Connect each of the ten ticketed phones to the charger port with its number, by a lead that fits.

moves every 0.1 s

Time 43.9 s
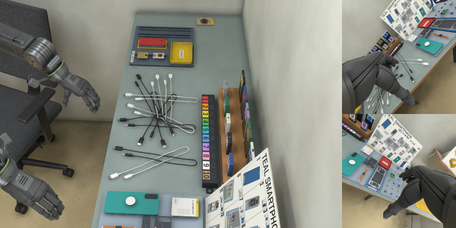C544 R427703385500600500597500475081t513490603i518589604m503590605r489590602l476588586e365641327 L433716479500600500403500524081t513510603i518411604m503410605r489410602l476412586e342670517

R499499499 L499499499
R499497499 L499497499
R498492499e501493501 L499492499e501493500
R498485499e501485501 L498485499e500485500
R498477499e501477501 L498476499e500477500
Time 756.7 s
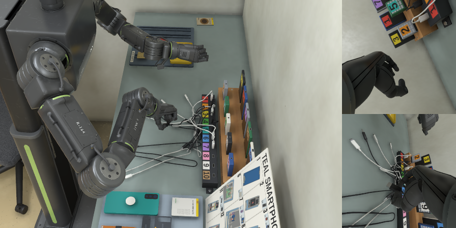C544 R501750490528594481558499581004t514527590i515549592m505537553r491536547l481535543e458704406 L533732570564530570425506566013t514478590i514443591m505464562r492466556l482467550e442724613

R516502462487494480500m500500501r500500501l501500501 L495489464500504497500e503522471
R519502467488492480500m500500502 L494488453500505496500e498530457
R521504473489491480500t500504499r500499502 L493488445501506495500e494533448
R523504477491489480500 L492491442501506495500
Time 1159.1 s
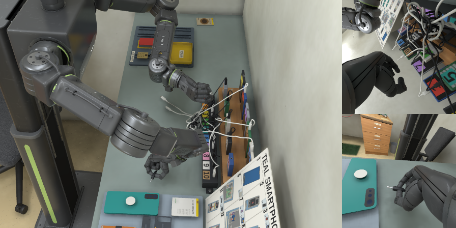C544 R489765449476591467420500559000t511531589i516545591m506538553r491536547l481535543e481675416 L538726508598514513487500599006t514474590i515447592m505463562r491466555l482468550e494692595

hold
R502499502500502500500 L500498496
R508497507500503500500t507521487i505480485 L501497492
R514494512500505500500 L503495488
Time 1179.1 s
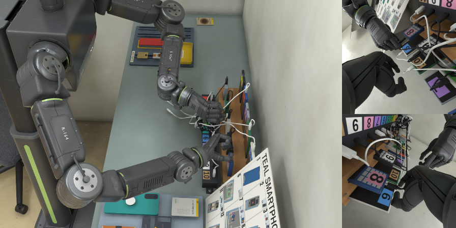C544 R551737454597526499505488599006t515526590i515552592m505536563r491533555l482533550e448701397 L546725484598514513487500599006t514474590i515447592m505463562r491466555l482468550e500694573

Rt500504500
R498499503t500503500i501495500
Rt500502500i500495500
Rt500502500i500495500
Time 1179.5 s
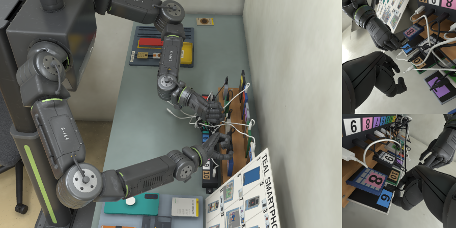C544 R551737455597526499505488599000t515529590i516546592m505536562r491533555l482533550e447701397 L546725485598514513487500599006t514474590i515447592m505463562r491466555l482468550e500694573

Rt500503500i500495500
Rt501503498i501496498
Rt500506497i501494496m500500498r500500499l500500499
R499501500t501507497i502493496r500500498l500500498
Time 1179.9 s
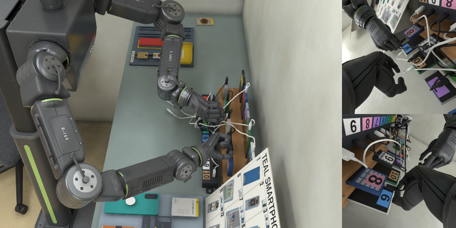C544 R551737455597526499505488599000t515530591i516545592m505536562r491533555l482533549e447701397 L546725485598514513487500599006t514474590i515447592m505463562r491466555l482468550e500694573

R499502499t501507496m500500497
R499504498t501508496i501492496r500500498l500500498
R499506498t501509495i500492495m500500498r500501498
R499507498t501510495i500491495
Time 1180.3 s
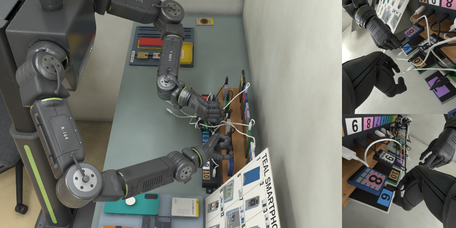C544 R551737454597525499504488599000t513530591i516545592m505536559r491534553l482533547e448701397 L545725485598514513487500599006t514474590i515447592m505463562r491466555l482468550e500694573

R499508498m500501499
R499509498t502511495i501490494r500501499
R499511497t502510494i500489493m500500499
R500508498t503511494r500500499l501501499
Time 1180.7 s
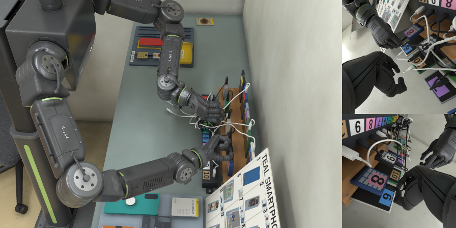C544 R551738454597525499504488599000t512532590i516544592m505537558r491535552l482533547e448701397 L545725485598514513487500599006t514474590i515447592m505463562r491466555l482468550e500694573

Rt504512493i502488492m500500499r500500499
hold
Rt505513493i503486491m500500499r500500499l500500499
hold
Rt505514491i504485489m500500499r500500499
R499505500
R499502500t505516490i504484488r500501499
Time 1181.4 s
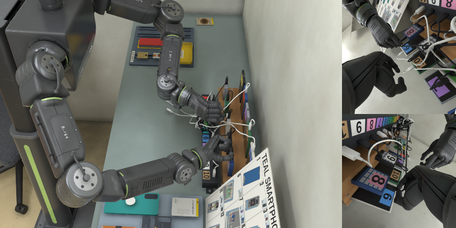C544 R551738454597525499504488599000t512532590i516545592m505537556r492535550l482534545e448701397 L545725485598514513487500599006t514474590i515447592m505463562r491466555l482468550e500694573

R499500501
R499498502t505517489i504483487m500500499
R499497502
Rt505518488i504482486r500500499l500501499
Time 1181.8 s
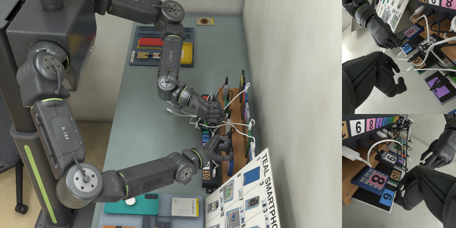C544 R551738454597526499505488599000t512532590i516544592m505537555r492536549l482534545e448701397 L546726484598514513487500599006t514474590i515447592m505463562r491466555l482468550e500694573

hold
R498499501t505519487i504481484m500501499
Rt505517489i504483487
Rt503508494i501493493m500500503r500499502l501499502
Rt502497499i499505498m500500505r500498503l500499502
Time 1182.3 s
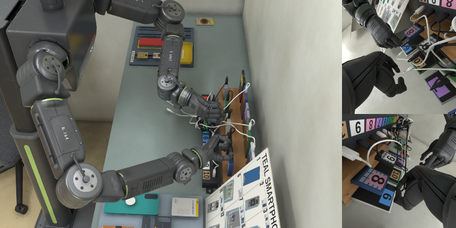C544 R551738454597526499505488599000t512532591i516544592m505538554r492535549l482535544e447701397 L546725485598514513487500599006t514474590i515447592m505463562r491466555l482468550e500694573

R499500502t501493500i498510499m500500505r500499506l501498505
Rt501492501i495511500m500500505l500499504
Rm500499504
Rt500498500i498504500
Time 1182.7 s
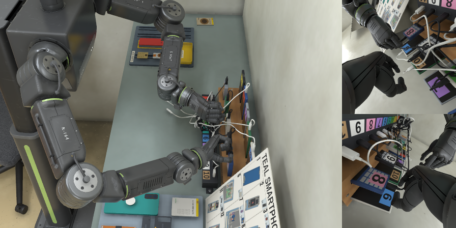C544 R551738454597526499505488599008t514525590i515553591m505537561r492534554l482533549e447701397 L546725484598514513487500599006t514474590i515447592m505463562r491466555l482468550e500694573

Rr500500501l500500501
R495498502i499501501
R490496502
R482494502i499501501
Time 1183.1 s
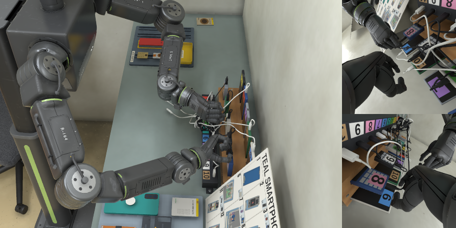C544 R549738454597526499505488599009t514524590i514555592m505536563r492534556l482533550e446701396 L546725484598514513487500599006t514474590i515447592m505463562r491466555l482468550e500694573

R475492502
R475493502
R482495501
Ri500499499
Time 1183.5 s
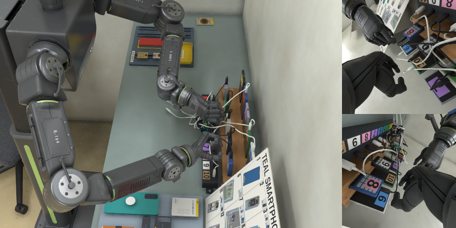C544 R542736454597526499505488599009t514524590i514556592m505536563r492534556l482533550e440702394 L545725485598514513487500599006t514474590i515447592m505463562r491466555l482468550e500694573

hold
hold
hold
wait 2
R499499502e506492498
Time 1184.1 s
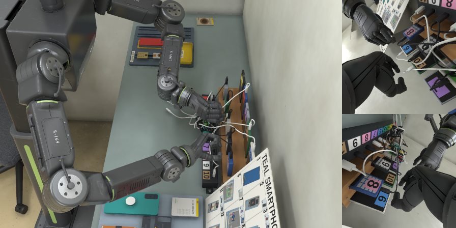C544 R542736454597526499505488599009t514524590i515555591m505536563r492534556l482533550e439702394 L546725485598514513487500599006t514474590i515447592m505463562r491466555l482468550e500694573

Re511485496
Re515478494
Re517475494
Re519472495
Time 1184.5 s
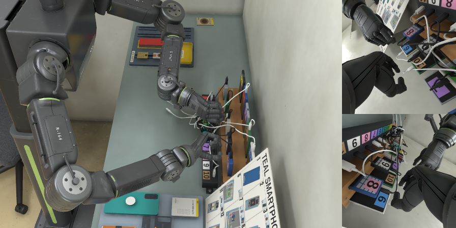C544 R542736454597526499504488599009t514524590i515555591m505536563r492534556l482533550e443697393 L546726485598514513487500599006t514474590i515447592m505463562r491466555l482468550e500694573

Re520469496
Re523469499
Re522469500
Re524470503
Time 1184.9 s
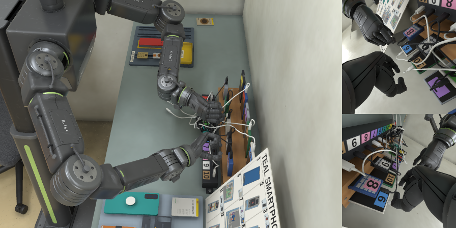C544 R542735454597525499505488599009t514524590i515555591m505536563r492534556l482533550e449687392 L546725485598514513487500599006t514474590i515447592m505463562r491466555l482468550e500694573

Re525468505
Re529466509
Re529465511
Re528468513
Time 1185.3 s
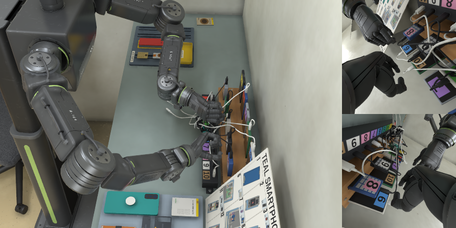C544 R542735454597525499504488599009t514524590i515555591m505536563r492534556l482533550e458676394 L546725484598514513487500599006t514474590i515447592m505463562r491466555l482468550e500694573

hold
hold
hold
hold
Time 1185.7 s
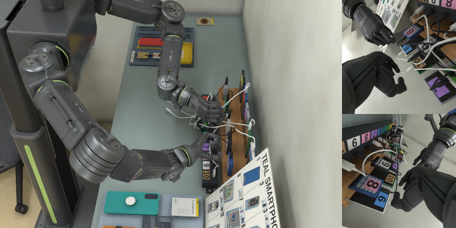C544 R543736454597526499504488599009t514524590i515555591m505536563r492534556l482533550e462671396 L546725485598514513487500599006t514474590i515447592m505463562r491466555l482468550e500694573

hold
hold
R497493505 L495499507501502504500e501493507
R495485509499501500500e491502494 L491499512503504509500i499499500e503484514
R494479514e488503493 L487498519505506515500e503477524
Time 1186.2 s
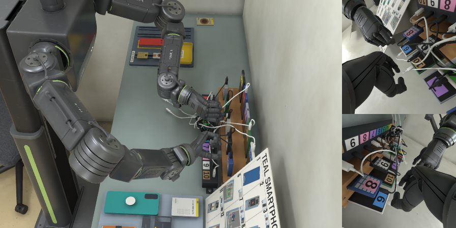C544 R542735454597526499505488599009t514524590i515555591m505536563r492534556l482533550e461670395 L545725485598516512488499599006t514474590i515447592m505463562r491466555l482468550e500693575

R494478517499502499500e487506492 L484499524507507519500t500501500
R497478520e495504497 L482499526508508521500
R500479522498502498500e500504500 L482501527508508522500t500502500i500499499
R503479524e506503504 L483502527508508522500
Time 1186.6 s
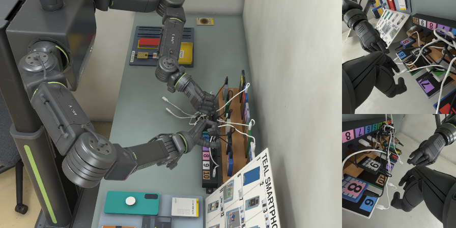C544 R541727460597525496507489599009t514524590i515555591m505536563r492534556l482533550e458672394 L539726493593537506499488599007t514474590i515446592m505463562r491466555l482468550e501684585

R504480526498502498500e510504507 L483503527508508522500i500499500
R505482528498502499500 L483504526508508523500i500499500
R505484528498502499500 L482506526509508523500t500501500i500499500
R506484529498503498500 L483508526509508523500
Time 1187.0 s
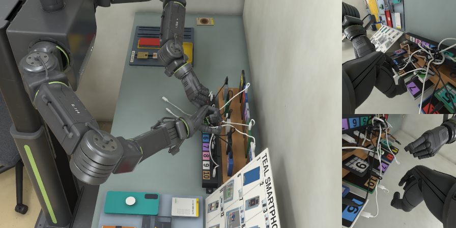C544 R543722468597524494509491599009t514524590i515555591m505536563r492534556l482533550e462672396 L534728500583556502510482598009t514475590i515445592m505463562r491466555l482468550e499673593

R507485529498503498500 L483509526509508523500t500501500i500499500
R507485530498503498500 L483510526508508523500
R507485530498502498500 L483511526508508523500t500501500
R508486531498502498500e527490525 L483513526508508523500
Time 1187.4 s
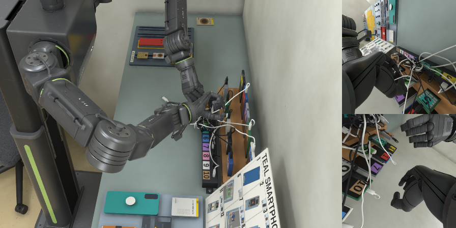C544 R546717478597521490512493599009t514524590i515555591m505536563r492534556l482533550e470669402 L527733510564577502526476594010t514476590i515444592m505463562r491466555l482468550e498661597

R509487531498503498500 L484514525509508522500e498476498
R510490531498503499500 L485516525509508522500e499491499
R511492531498503499500 L485517524509508522500t500501500
R512495531498503498500 L484519525508508523500
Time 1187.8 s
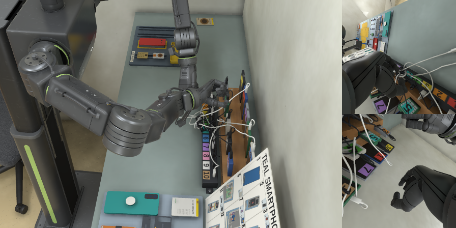C544 R549713488597519486515495599009t514524590i515555591m505536563r492534556l482533550e478666411 L522738518543590505541475588011t514477590i515444592m505463562r491466555l482468550e497656597

R512497532498503498500 L483520524508508523500
R513499531498503498500 L482522524508509523500
R514501530498503498500e520501533 L482524523508509522500
R515503529498502498500 L482526523508509522500
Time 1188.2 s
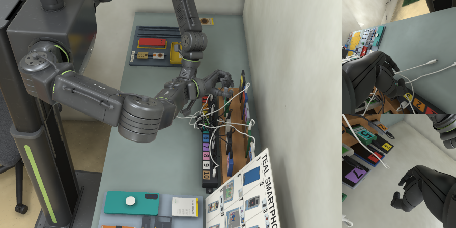C544 R554713498597517482518497598009t514524590i515555591m505536563r492534556l482533550e485667421 L516746526520597511555480581011t514478590i515444592m505463562r491466555l482468550e497663599

R515505527498502498500 L483527523508508522500
R514506524498502499500 L483529524509508522500e505525488
R513506521498502499500 L484530524509508522500e506526484
R511506518 L483532523509508522500e506528481
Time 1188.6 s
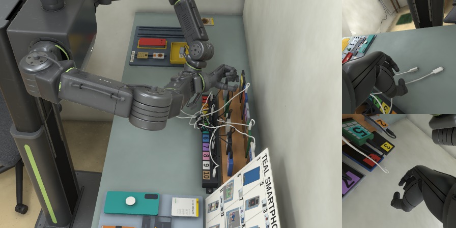C544 R559714507597515480521499598009t514524590i515555591m505536563r492534556l482533550e490669431 L510755534496598519566488574011t514478590i515444592m505463562r491466555l482468550e498671596

R509505514499501499500 L484533522508508521500e504531481
R505503509 L485530520507507519500e503530481
L488525516506506516500e503526480
L491516510504504510500e502517486
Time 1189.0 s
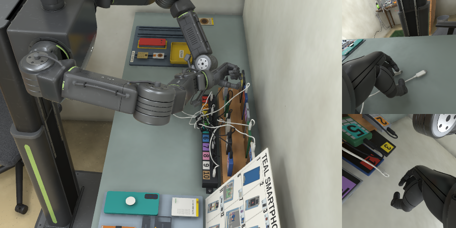C544 R562716510597514478522500598009t514524590i515555591m505536563r492534556l482533550e491670436 L505766542476593527573499568011t514478590i515444592m505463562r491466555l482468550e499681591

Le501509492
hold
hold
R499500500
hold
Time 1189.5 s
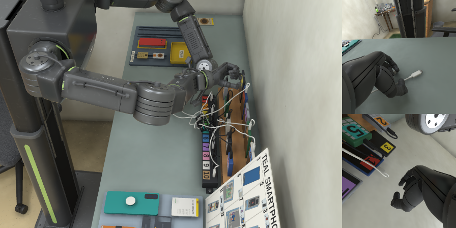C544 R562716510597514479522500598009t514524590i515555591m505536563r492534556l482533550e491670436 L503768543473592529575501566011t514478590i515444592m505463562r491466555l482468550e499683589

hold
hold
R499499498 L499500499
hold
R499499498
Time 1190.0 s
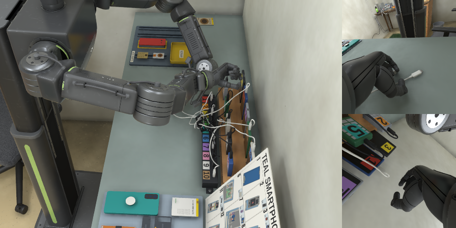C544 R562716510597514479522500598009t514524590i515555591m505536563r492534556l482533550e491670436 L503768543473592530575501566011t514478590i515444592m505463562r491466555l482468550e499683589

hold
hold
L492500507501500500500
L485502514i500501500
L481507519501499500500t500497499i500503499m500500499r500500499l501500499
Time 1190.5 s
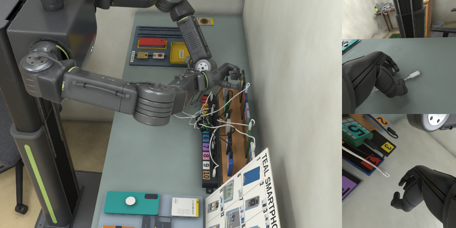C544 R562716510597514479522500598009t514524590i515555591m505536563r492534556l482533550e491670436 L502768544473592530575500566011t514478590i515444592m505463562r491466555l482468550e499683591

L482512518t501500500i500501500m500500501r501500500l501500500
L488515512t500499500m500500501
L493515506m500500501r500500501
L497513502
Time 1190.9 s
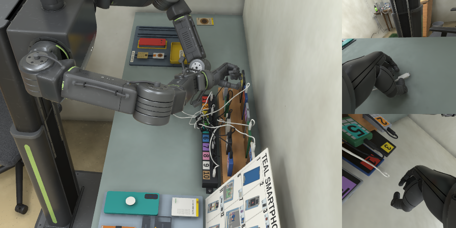C544 R562716510597514479522500598009t514524590i515555591m505536563r492534556l482533550e491670436 L497772549473591530574500567010t514477590i515445592m505463563r492466555l482468550e497685595

L498510500
hold
L499502499
hold
